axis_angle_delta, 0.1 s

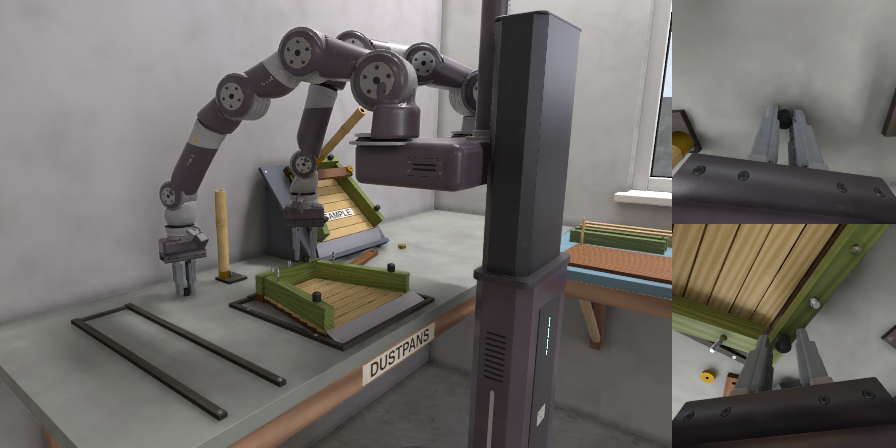R 341 123 79, 0 -1 -100, 71 71 -1, 29. L 505 358 17, 0 0 -100, 25 97 0, 17. Base. Camera -456 922 388, 64 -74 -20, -75 -66 0

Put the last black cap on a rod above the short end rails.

right position: 0.1 0.0 0.7
left position: 0.0 -0.1 0.5; rotation: 0.63 -0.78 0.00 0.1; gripper: 0.0
base: 0.0 0.0 0.0
